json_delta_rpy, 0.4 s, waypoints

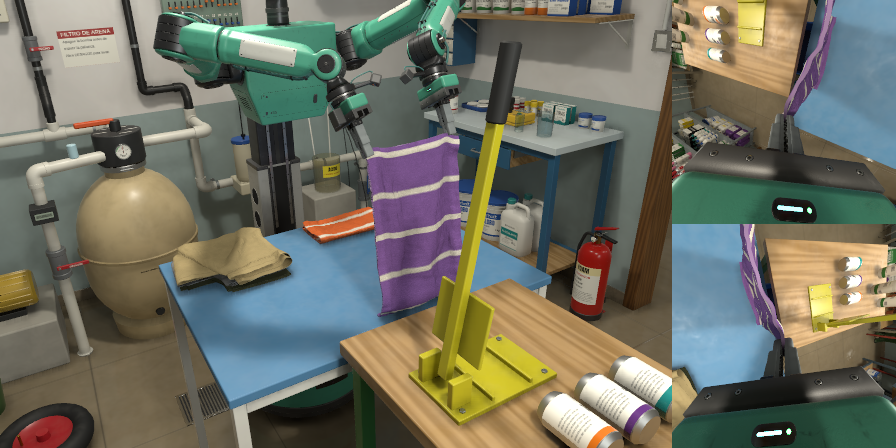R 767 -105 1236, 45 17 -88, 89 -1 46, 4. L 768 129 1248, 46 1 -89, -89 1 -46, 3. Base. Camera 1776 -706 1586, -81 41 -41, 47 88 -5

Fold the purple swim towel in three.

{"right": {"position": {"x": -58.2, "y": -2.8, "z": -20.0}, "rotation": {"roll": 0.1, "pitch": 3.7, "yaw": 0.4}, "grip": 0.05}, "left": {"position": {"x": -58.2, "y": -2.8, "z": -20.0}, "rotation": {"roll": -0.8, "pitch": 0.1, "yaw": -1.5}, "grip": 0.00}, "base": {"forward": 0.0, "left": 0.1, "turn_left": 0.0}}
